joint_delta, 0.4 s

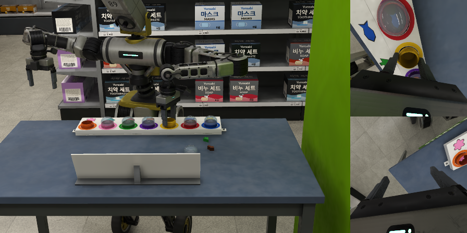R joints 143 77 -125 122 -72 99 -135, 331 -329 173, 0 0 -100, 4 100 0, 110. L joints 90 71 -93 139 88 -88 -37, 293 239 49, -1 0 -100, 97 -26 -1, 52. Torso joints 366. Base. Camera 1926 822 779, -88 -30 -38, -31 95 -2

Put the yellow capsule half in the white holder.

L488500493499484509500515
